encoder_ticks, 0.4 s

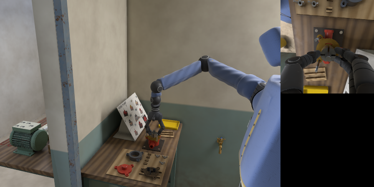R joints 107 52 -121 105 -70 4 136, 736 -387 106, 0 -1 -100, 100 10 0, 40, tips 0 -31 176, 15 31 178, -15 31 178. Torso joints 735. Base. Camera 295 1045 882, 35 -89 -30, -93 -37 1
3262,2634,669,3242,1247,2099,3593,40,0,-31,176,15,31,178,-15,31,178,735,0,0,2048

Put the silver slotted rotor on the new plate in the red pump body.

3257,2634,669,3240,1251,2095,3592,25,0,-12,170,15,16,174,-15,16,174,735,0,0,2048
